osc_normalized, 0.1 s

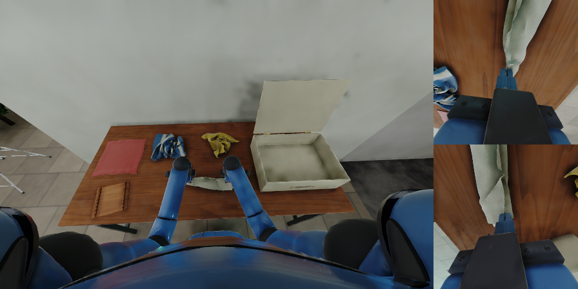R 444 -82 72, 14 0 -99, 99 1 14, 2. L 454 139 67, 14 0 -99, -99 5 -14, 2. Base. Camera 104 -3 858, 60 -2 -80, -4 -100 0

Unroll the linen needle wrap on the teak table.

[0.000, 0.000, 0.000, 0.000, 0.000, 0.000, 0.91, 0.001, 0.000, -0.009, 0.000, 0.000, 0.000, 0.94, 0.000, 0.000, 0.000]
